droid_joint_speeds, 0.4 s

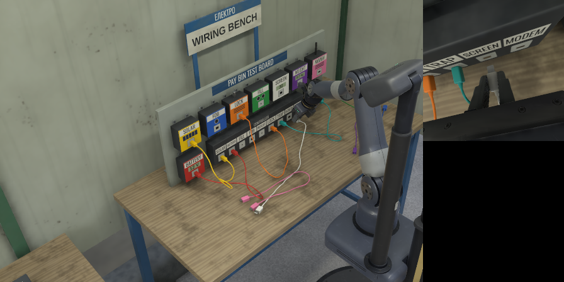R joints 20 33 83 17 37 -32, 606 -156 65, 50 0 -87, 2 -100 1, 17. Torso joints 405. Base. Camera -602 1150 1242, 67 -46 -58, -62 -78 -8

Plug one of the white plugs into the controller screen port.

[-0.01, 0.02, 0.02, 0.09, -0.11, -0.07, 1.00, 0.000, 0.000, 0.000, 0.000]
